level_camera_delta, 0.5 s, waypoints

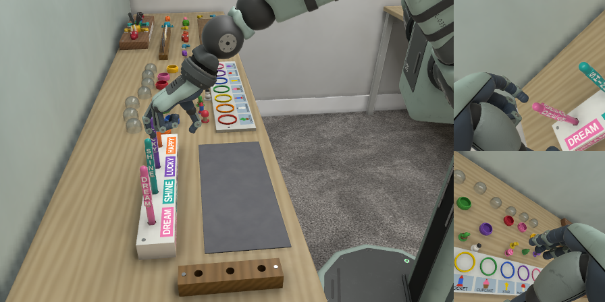R 83 269 1216, 0 100 0, -89 0 46, 81, tips 13 -10 103, 18 89 104, 3 90 105, -11 90 102. L -105 365 629, 0 100 0, 97 0 25, 42, tips 13 -3 99, 13 -76 99, 5 -37 62, -8 -34 55. Base. Camera 600, -1 54 84, 100 1 0

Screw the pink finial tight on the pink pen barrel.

done
